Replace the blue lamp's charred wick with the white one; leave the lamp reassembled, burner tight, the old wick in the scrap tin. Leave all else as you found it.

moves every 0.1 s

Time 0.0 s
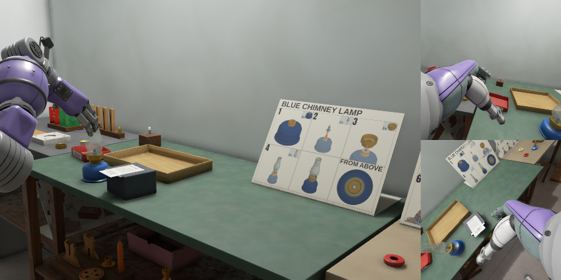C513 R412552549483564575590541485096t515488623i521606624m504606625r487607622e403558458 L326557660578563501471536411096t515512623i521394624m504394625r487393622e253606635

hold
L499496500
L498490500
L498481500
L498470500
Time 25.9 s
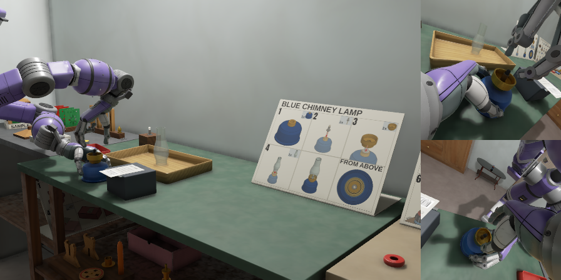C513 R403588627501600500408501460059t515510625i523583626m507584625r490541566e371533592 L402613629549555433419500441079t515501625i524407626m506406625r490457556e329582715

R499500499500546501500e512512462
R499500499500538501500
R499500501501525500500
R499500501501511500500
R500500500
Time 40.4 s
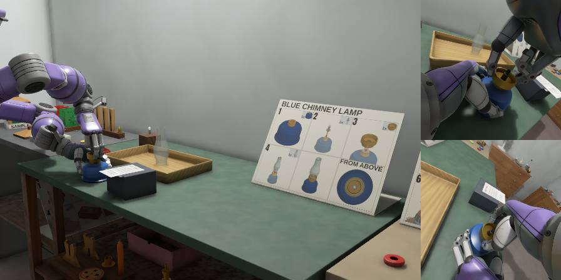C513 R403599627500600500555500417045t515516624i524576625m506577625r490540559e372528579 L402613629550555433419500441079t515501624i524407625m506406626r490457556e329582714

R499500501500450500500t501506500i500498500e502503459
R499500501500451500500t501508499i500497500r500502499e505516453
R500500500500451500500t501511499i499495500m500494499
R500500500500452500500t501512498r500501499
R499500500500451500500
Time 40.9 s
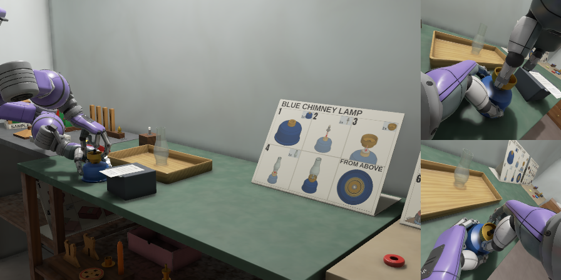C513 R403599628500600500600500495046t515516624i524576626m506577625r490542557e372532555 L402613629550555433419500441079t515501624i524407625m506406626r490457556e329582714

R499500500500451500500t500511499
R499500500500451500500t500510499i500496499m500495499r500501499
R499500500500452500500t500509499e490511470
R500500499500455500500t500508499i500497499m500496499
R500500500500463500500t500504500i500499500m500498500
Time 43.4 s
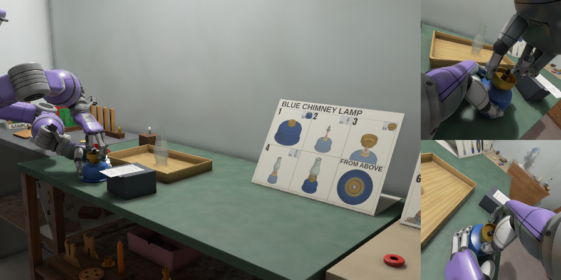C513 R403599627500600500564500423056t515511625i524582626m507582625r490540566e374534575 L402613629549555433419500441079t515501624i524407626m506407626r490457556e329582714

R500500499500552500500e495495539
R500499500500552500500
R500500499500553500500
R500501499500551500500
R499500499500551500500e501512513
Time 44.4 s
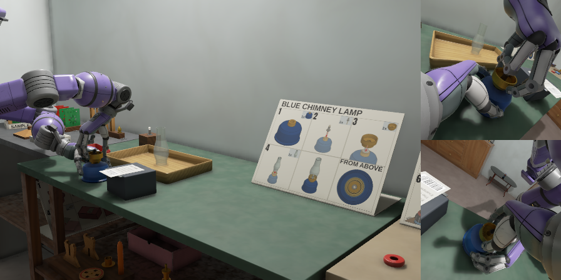C513 R403599626500600500424500434048t515515625i524577626m507578625r490540566e374540591 L402613629549555433419500441079t515501624i524407626m506406626r490457556e329582714

R501500501500466499500t502525495i499489498m499488497r500500497
R501500501500454500500t501528493i499487497m499487496
R500499501500451500500t500521495i499490498m500489497r500500497
R500499501500451500500t499518497m500489498r500500497e495480487
R501499501500450500500t499514498i499492499m501491499
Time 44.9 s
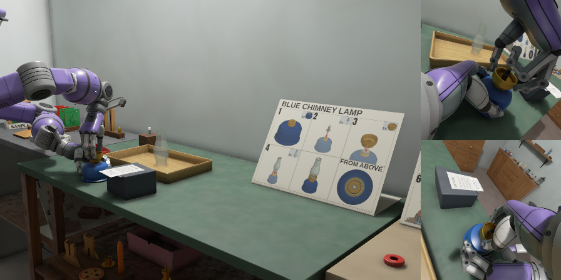C513 R403599627500600500494500400044t516518624i524575625m506577625r490540562e372533589 L402613629550555433419500441079t516501624i524408626m506407625r490457556e329582715

R500499501500451500500t498511498i500494499m501493499r500500497
R500499501500450500500t499508499i500496500m500495499
R500500501500450500500t499506499i500497500m500496499r500501497e497486470
R500500501500450500500t499505499i499498500r500501499e501498462
R499500501500451500500t499504500i500499500m500497500r500502500e504510455
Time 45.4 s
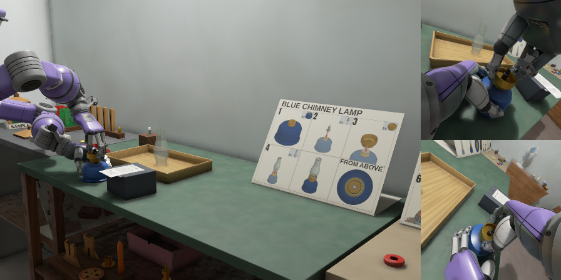C513 R403598627500600500576500435045t515516624i524575625m506577625r490541558e372527573 L402613629550555433419500441079t516501625i524408626m506407625r490457556e329582714

R499500500500451500500t499504500r500501502e503515451
R499499500500450500500t500506500r500500502
R499500501500450501500t500507499m501496499e496518450
R499500500500450501500t500506499
R500500499500451500500t500504500
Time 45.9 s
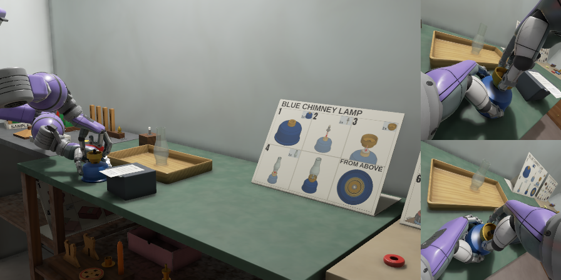C513 R402598628500600500597501523045t515516624i524575626m507577626r490541560e371536548 L402613629550555433419500441079t516501625i524408626m506407625r490457556e329582715

R499500499500452500500i499499500m500497499
R499500499500453500500t499504500r500500501
R500500499501458500500t499503500m500498500
R501500500501470501500t500501500i501500500m500499500r499500500 Lt501463497i499520500
R501500500500482501500t500499500m500501500r500500499
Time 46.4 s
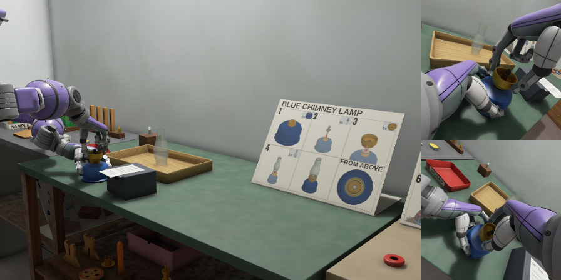C513 R402598627501600500554500584046t516515625i524575626m507577626r490541561e367543535 L402613628550555433419500441079t516501625i524408626m506407625r490457556e329582714

R501500500500492500500t500499500i501502500
R500501500500497500500t499498500i500503500m500503500
R500501500t499498500i500503500m500503500
Rt499496500i500506500m500505500r500500501
Rr500499504
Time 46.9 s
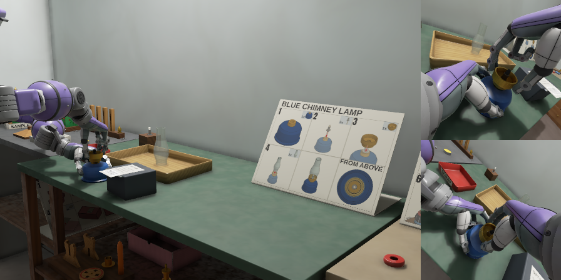C513 R402598627501600500547500588053t516512625i524579626m507581626r490541560e368544535 L402613629549555433419500441079t515501624i524408626m506407625r490457556e329582715

R500500500500503501500t500499500i499503500m500502500r500499505
R500500500500514501500r500499504
R500501500500526500500
R500500501500537500500r500500501e505496512
R501500501500546500500r500500501
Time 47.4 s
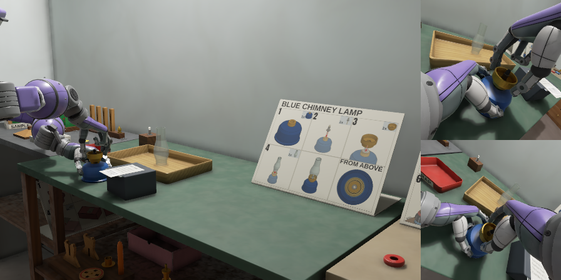C513 R402598627500600500574500567057t515511625i524582626m507583626r490540565e368542537 L402613629549555433419500441079t515501624i524408626m506407625r490457556e329582715

R501500501500551500500
R501499501500553499500
R501499500500553499500e511486546
R501500500499553500500
R501500500499552500500e506490551
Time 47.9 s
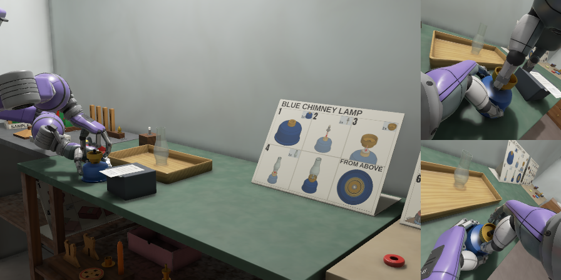C513 R403598627500600501597500476057t515511625i523582626m507583626r490540566e374537558 L402613629549555433419500441079t515501624i524408626m506407625r490457556e329582715

R501501500499553500500
R500500499500553500500e500494544
R499501499500553501500e496490544
R500499499500553500500e494491540
R500499499500552500500e496500532
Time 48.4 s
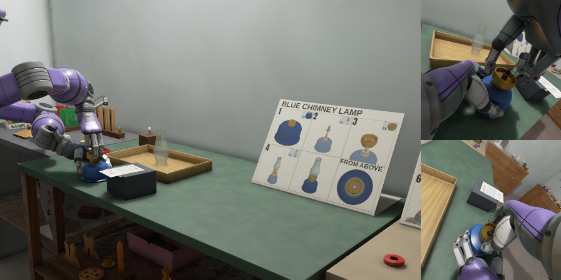C513 R403598627500600500534500406057t515511625i523582626m507583626r490540566e373533582 L402613629549555433419500441079t515501624i524408626m506407625r490457556e329582714

R500500499500553500500
R500501499500552500500
R500501499500552500500e501513514
R499500499500553500500e501509511
R499500499500551500500
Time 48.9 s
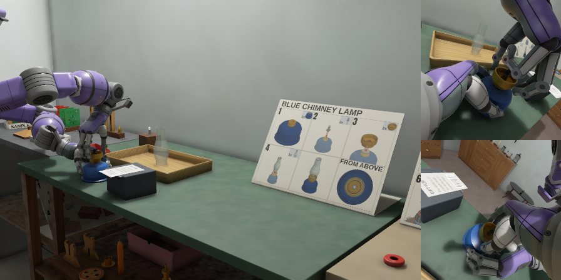C513 R403598627500600500449500414057t515511625i523582626m507583626r490540566e374539591 L402613629549555433419500441079t515501624i524408626m506407625r490457556e329582715

R499500499500552500500
R500500499500553500500e505505482
R499500500501551500500t500501500i500498500m500497500
R499500500501545500500t500503500i500495500m500494500
R499500500500534500500
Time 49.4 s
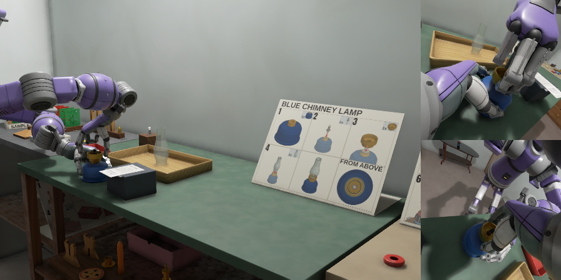C513 R402598627500600500400500499054t515511625i523580626m507580626r490540566e376541581 L402613629549555433419500441079t515501624i524408626m506407625r490457556e329582715

R500500500500515500500t500504500i500496500m500496500
R500500500500494500500t499504500
R501500500500473500500m500499500
R501500499500457500500t500505499i500497500m500496499
R501500500500450500500t501516497i499491498m499491497r500500498e494498530
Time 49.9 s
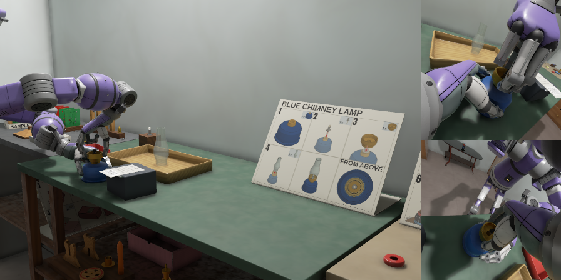C513 R403598626500600500401500488048t515515625i523577626m507578626r490540566e376542585 L402613629549555433419500441079t515501624i524408626m506407625r490457556e329582715

R501500501499449500500t501524495i499487498m499487496r500500497
R501499501499449500500t501519496i499490498m500490497
R501499501500449500500t500514498i500493499m500492498r500500497
R501499501500449500500t499510498i500495499m500494498r500500497e495483498 Lt503463498
R501499501500449500500t499507499i500496499m500495499
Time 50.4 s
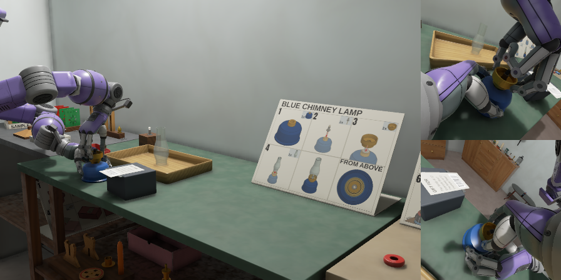C513 R403598627500600500461500408045t516516624i524575625m506576625r490540561e373537591 L402613629550555433419500441079t515501624i524407626m506407625r490457556e329582715

R500499501500449500500t499505499i499497499m500496499r500500497
R500499501500448500500t500504500m500497500e496480482
R500499501500450500500t500506499m500496499r500501498
R500499501500451500500t500508499i500496500m500495499r500501498
R499500501500450500500t500511499i500495500m501494499
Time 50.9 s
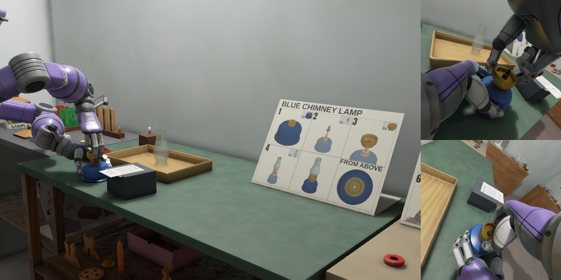C513 R403598627500600500552500415046t515515624i523575625m506576625r490541558e371527580 L402613629550555433419500441079t516501625i524408626m506407625r490457556e329582715

R499500501500452500500r500501498e502501461
R499500501500464500500e504509466
R500500500500479500500t501512498i499495499m500493498r499502499e504512477
R500499500500491500500t502515498i499493499m499491498
R500498500t502517497i499491498m499489497
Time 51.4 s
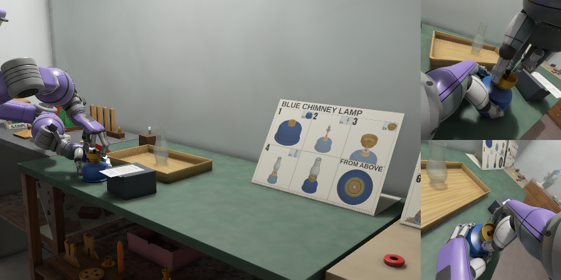C513 R403598627500600500590500456045t515516624i524575625m506576625r490543556e373530566 L402613629549555433419500441079t516501625i524408626m506407625r490457556e329582715

R500497500t502518497
R500497500i499491499
hold
R500499500500500500500
Rt501516498i499492499m500491498
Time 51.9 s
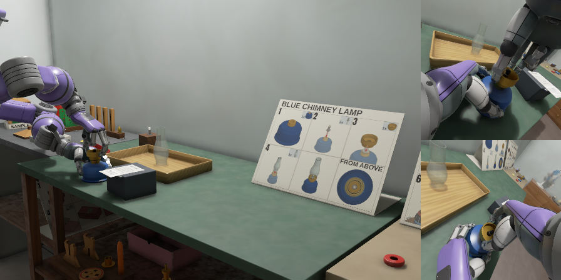C513 R403597627500600500590500456044t515516624i524574626m506575625r489543556e372529566 L402613629549555433419500441079t516501625i524408626m506407625r490457556e329582715

Rt501515498
Rt501514498i499493499m500492498 Lt501472499i499515500m499512499
R501499500501500500500t501513498i499494499m500493499 Lt500491501i500505501m500504500
R501498499t501512499i499495499 Lt500501500i500499500m500499500
R501493499501500499500t501511499m501494499 Lt500501500i500499500m500499500
R501488499501500499500i500495499 Lt500501500i500498500m500498500
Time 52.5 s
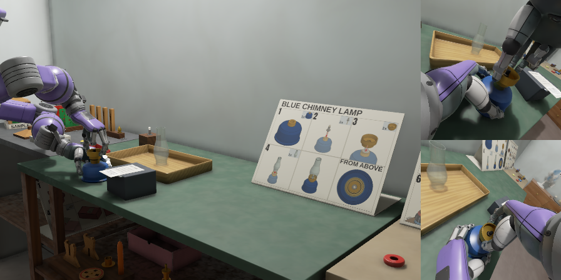C513 R403596627501600501590500456045t515515625i523574625m506575626r489543556e372529565 L402613629549555433419500441084t515504624i524406626m506405625r490457556e329582715

R502481498501500499500t500511498 Lt500501500i500498500m500498500
R505476496i500496499 Li500498500m500498500
R513475492 L499499502t500506499i500493500m500492500r500501503
R521478487t501513498i499495499 L497498504t500507499i499493500m500490500r500502506
R530483481t501515498i499494499m499493498e502510484 L494495508i499494499r500503507
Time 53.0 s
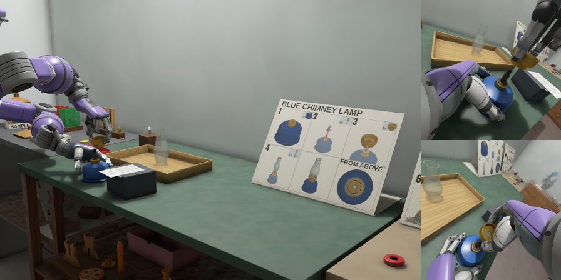C513 R409584624501600502590500456045t515515624i524574625m507575626r489543556e370526560 L401613629549555433419500441096t515509623i524398625m506397625r490458559e328582715

R536488477t501516498i499493499m499492498 L492492511i500496499r500502506
R541495473500501500500 L490488515t500501500i500497499r500501504
R543498471 L487483517
R542501472 L487481517e487485516
R540503473t501514498i499494499 L489481515r500500501e488484515
